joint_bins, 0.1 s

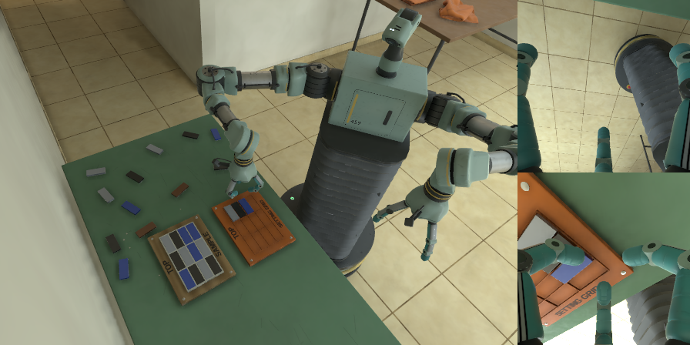R joints 89 71 -94 120 -125 103 40, 395 -363 845, 0 0 -100, -92 40 0, 44, tips 0 -30 132, 26 15 132, -26 15 132. L joints 117 24 -98 79 -108 121 -76, 533 129 1077, 0 0 -100, 0 -100 0, 142, tips 0 82 147, 71 -41 147, -71 -41 147. Torso joints 286. Base. Camera 1123 -160 1830, -64 -13 -76, -29 95 8

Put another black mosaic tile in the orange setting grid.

130 135 126 131 127 129 109 80 128 128 128 128 128 128 128 128 128 128 128 128 128 128 128 128 255 128 128 128 128 128 128 128 128 128 128 128 128 128
